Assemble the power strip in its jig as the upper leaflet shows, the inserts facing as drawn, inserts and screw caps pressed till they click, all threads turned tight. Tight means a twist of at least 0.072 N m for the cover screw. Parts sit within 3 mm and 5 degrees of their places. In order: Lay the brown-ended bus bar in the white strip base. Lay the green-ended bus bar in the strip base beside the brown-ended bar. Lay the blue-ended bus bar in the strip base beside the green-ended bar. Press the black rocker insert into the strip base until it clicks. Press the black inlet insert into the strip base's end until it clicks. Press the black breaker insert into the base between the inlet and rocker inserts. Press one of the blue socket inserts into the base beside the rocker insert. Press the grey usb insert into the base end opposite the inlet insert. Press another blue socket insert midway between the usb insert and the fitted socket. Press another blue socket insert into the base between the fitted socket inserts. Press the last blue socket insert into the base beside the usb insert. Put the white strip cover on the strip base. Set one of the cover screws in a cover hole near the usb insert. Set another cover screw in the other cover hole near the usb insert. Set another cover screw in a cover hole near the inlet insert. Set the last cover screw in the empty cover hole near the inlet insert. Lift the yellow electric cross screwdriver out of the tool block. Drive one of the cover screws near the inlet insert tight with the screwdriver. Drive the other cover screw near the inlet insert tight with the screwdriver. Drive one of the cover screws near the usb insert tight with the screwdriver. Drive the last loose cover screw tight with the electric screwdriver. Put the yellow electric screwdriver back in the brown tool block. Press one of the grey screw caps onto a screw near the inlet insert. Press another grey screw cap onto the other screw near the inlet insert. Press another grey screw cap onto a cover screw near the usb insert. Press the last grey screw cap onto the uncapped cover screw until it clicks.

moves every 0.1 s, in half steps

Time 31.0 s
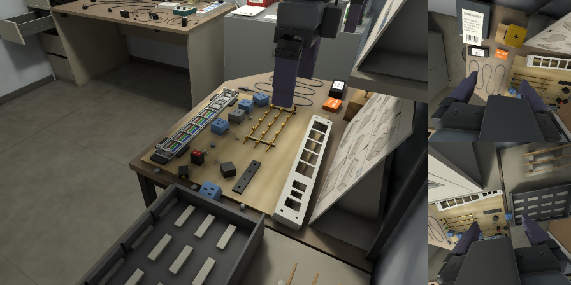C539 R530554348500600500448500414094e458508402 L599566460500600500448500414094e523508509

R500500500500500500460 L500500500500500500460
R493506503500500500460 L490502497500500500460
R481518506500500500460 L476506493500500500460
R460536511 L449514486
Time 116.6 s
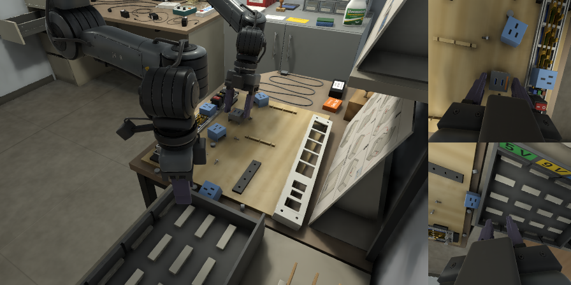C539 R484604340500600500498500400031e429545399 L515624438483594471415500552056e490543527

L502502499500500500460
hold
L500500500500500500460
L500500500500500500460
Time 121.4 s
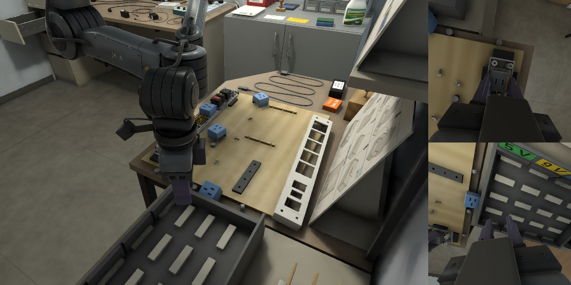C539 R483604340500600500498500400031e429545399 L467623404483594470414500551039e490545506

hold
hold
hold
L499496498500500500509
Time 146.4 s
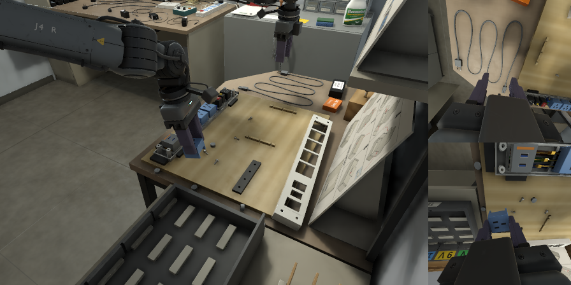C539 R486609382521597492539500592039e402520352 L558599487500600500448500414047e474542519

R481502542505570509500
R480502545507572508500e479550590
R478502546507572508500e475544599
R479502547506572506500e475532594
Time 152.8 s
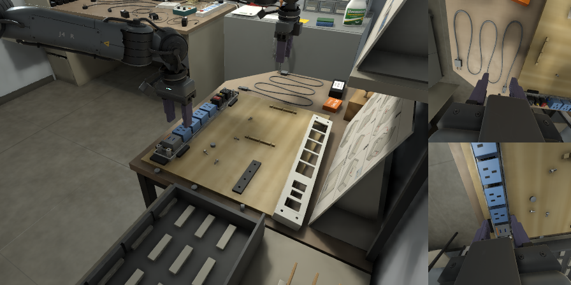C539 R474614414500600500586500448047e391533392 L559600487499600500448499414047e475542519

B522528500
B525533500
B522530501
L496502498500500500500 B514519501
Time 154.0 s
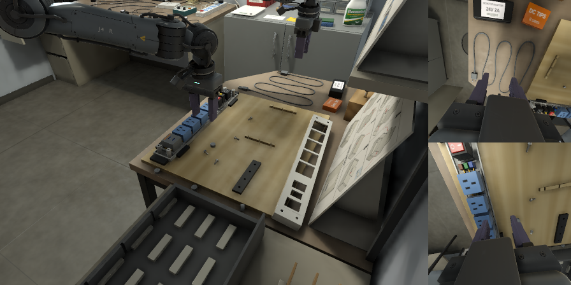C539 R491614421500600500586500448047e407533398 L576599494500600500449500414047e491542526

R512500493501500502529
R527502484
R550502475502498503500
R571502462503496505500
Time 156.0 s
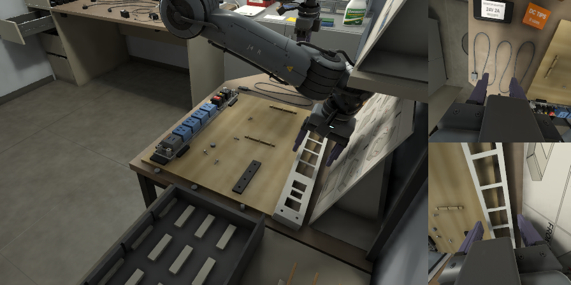C539 R559621384482598510587520456076e488535398 L576599494500600500449500414047e491542526

hold
hold
R497504499
R496510500
R494518501
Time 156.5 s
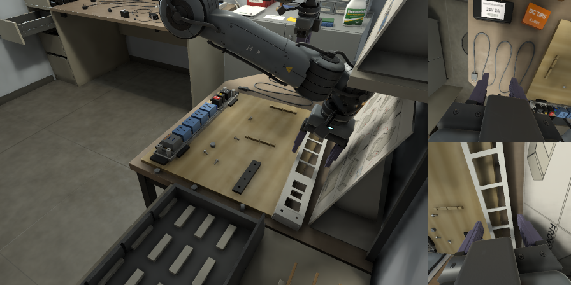C539 R559622384482598510587520456076e488535398 L576599494500600500449500414047e491542526

R497522502502500499500
R496522500
R496520500
R497516502
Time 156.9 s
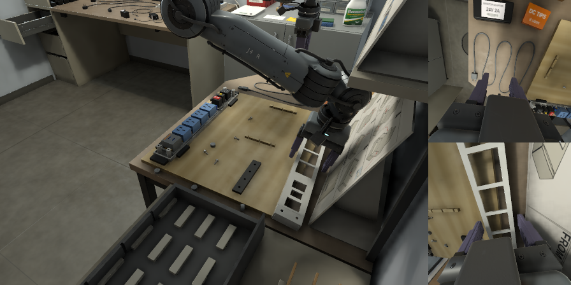C539 R558626384483598511587520456076e489534397 L576599494500600500449500414047e491542526

R498510501500500500460
R500504500500500500460
R500500500500500500460
hold
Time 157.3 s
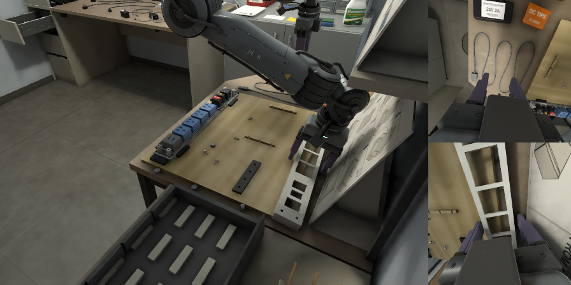C539 R558628384483598511587520456074e489534397 L576599494500600500449500414047e491542526

R498500501500500500460
R500500500500500500460
R500500500500500500490
R498494501500500500490
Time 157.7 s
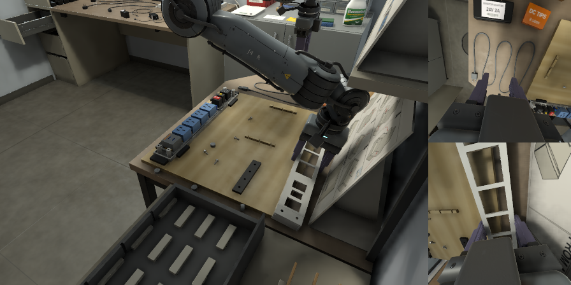C539 R558628384483598511587520456060e489534397 L576599494500600500449500414047e491542526

R498486501500500500490
R497474502
R493466504499502498500
R478462518497510495500
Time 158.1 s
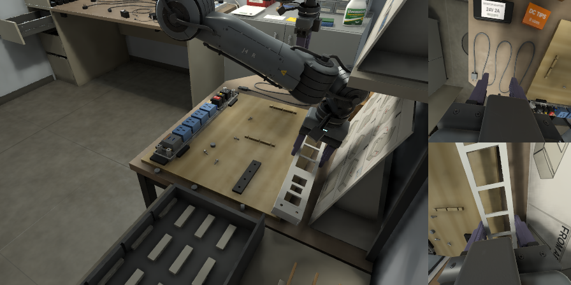C539 R557622385484598511587519455060e485537399 L576599494500600500449500414047e491542526

R458462532493520492500
R436468548488530488500
R422474556486538485500
R421478559487548487500
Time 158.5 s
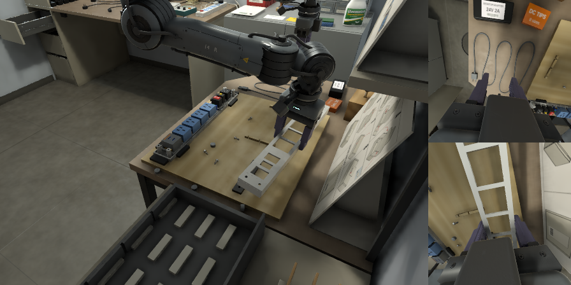C539 R544615394495600505577507436060e461544410 L576599494500600500449500414047e491542526

R428482555489556490500
R440488548492562495500
R448492541497568499500
R453494538500570500500
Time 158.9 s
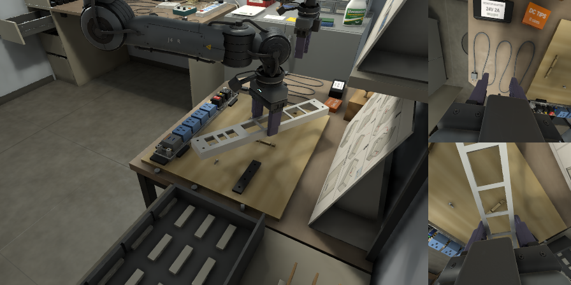C539 R530612405500600500539500408060e441545412 L576599494500600500449500414047e491542526

R453496538500570500500
R452496536500570500500
R453496535501572502500
R455498534501572502500
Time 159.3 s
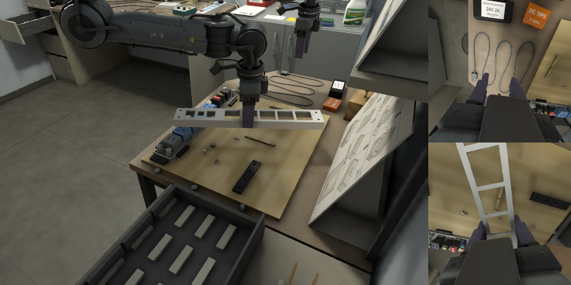C539 R520611413500600500485500401060e430543411 L576599494500600500449500414047e491542526

R458498532500570500500
R457500530500570500500
R457500530500570500500
R458500532501570502500
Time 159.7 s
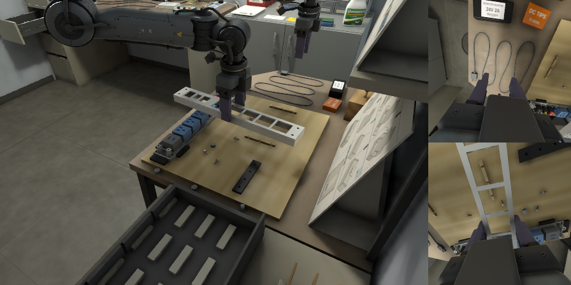C539 R510611420500600500435500424060e423541410 L576599494500600500449500414047e491542526

R460498531501570502500
R460500531498570501500e491498496
R460500531498570501500e493498500
R460500531501570502500e488496507
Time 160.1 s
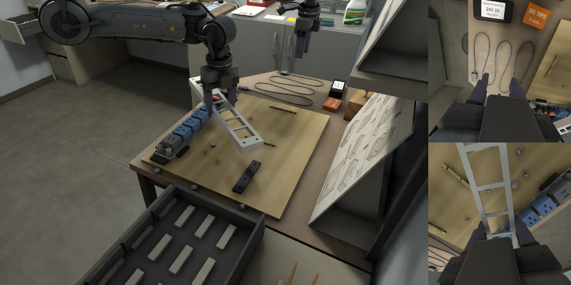C539 R501611427500600500405500469060e420540409 L576599494500600500449500414047e491542526

R459500529501570502500e487496517
R459500529500570500500
R460502531498570501500
R464506529498564501500
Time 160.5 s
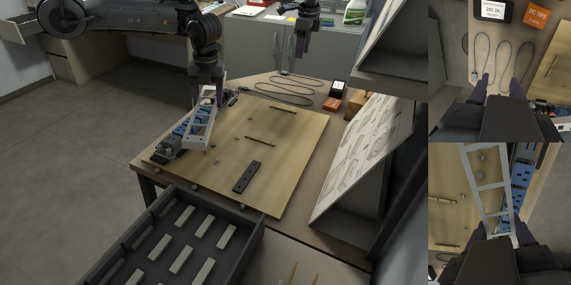C539 R492611433500600500403500523060e416538417 L576599494500600500449500414047e491542526

R471512522500552500500
R479522515500534500500
R488532507500520500500
R497534502
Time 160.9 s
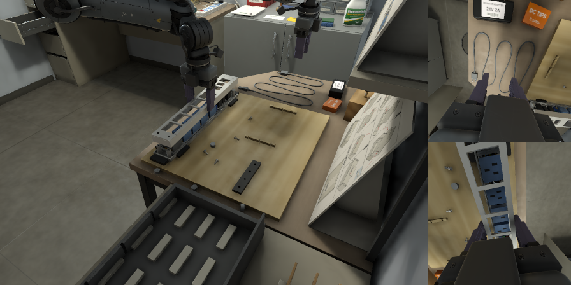C539 R488616437500600500414499550060e411533431 L576599494500600500449500414047e491542526

R498532501500502500500e496490521
R498526501e497496511
R500516500
R500506500
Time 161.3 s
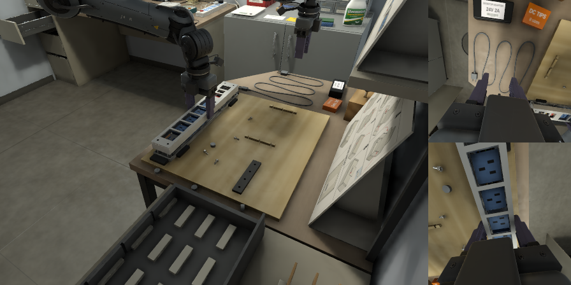C539 R487622437499600500414499551060e411532435 L576599494500600500449500414047e491542526

hold
hold
R502500499
R501502497
R499506498499502498500
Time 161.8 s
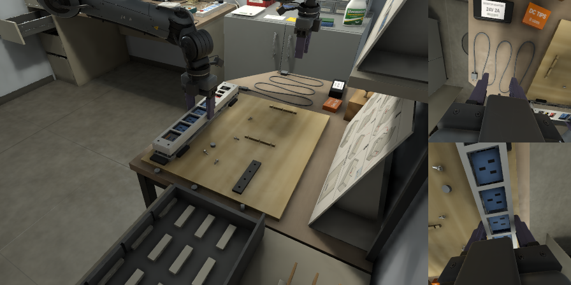C539 R487622437500600500414499551060e411532435 L576599494500600500449500414047e491542526

R497510499
R497512499500500500500
R500512500
R499510498
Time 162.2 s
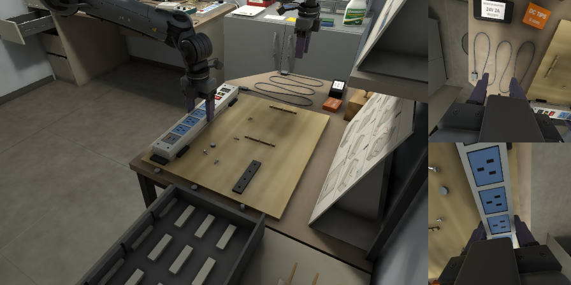C539 R487624436500600501414500552060e410531437 L576599494500600500449500414047e491542526

R503506501
hold
R500504500
hold
hold
R500500500
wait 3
R500500500500500500510
R500500500500500500507
